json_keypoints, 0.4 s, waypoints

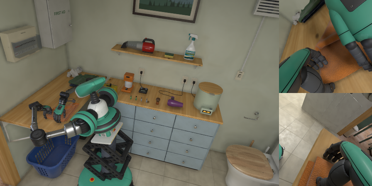R 398 66 876, 0 -5 -100, -2 100 -5, 55, tips 14 12 124, 21 82 125, 4 82 125, -12 82 122, -28 83 110. L 537 73 877, 2 -6 -100, -12 99 -6, 50, tips 15 -14 124, 21 -79 125, 4 -80 125, -13 -80 122, -28 -82 109. Base. Camera -540 1129 2011, 20 -83 -52, -95 -30 10
{"right": {"points": [397.5, 72.3, 996.2, 398.5, 28.3, 878.4, 396.7, 103.3, 874.3], "thumb": [14.2, 11.9, 123.9], "index": [21.0, 81.6, 125.1], "middle": [3.8, 82.4, 125.1], "ring": [-12.5, 81.7, 121.6], "little": [-27.6, 83.2, 109.7]}, "left": {"points": [535.1, 80.4, 996.7, 532.6, 108.0, 874.8, 541.4, 38.4, 879.1], "thumb": [15.4, -14.4, 124.2], "index": [21.0, -79.3, 125.0], "middle": [3.8, -80.1, 124.7], "ring": [-12.7, -79.8, 121.7], "little": [-27.6, -81.6, 109.1]}, "base": [0.0, 0.0, 0.000]}

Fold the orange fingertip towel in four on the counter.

{"right": {"points": [398.3, 71.6, 993.9, 398.8, 43.4, 875.2, 397.7, 87.0, 872.9], "thumb": [16.3, 33.7, 120.9], "index": [21.0, 68.6, 124.2], "middle": [3.8, 74.7, 124.1], "ring": [-12.5, 73.4, 121.6], "little": [-27.6, 75.9, 109.6]}, "left": {"points": [535.9, 79.9, 993.7, 535.0, 92.0, 872.9, 539.6, 55.4, 874.9], "thumb": [16.6, -38.2, 120.2], "index": [21.1, -65.3, 123.9], "middle": [3.8, -71.2, 124.3], "ring": [-12.7, -71.5, 121.7], "little": [-27.7, -73.3, 109.1]}}
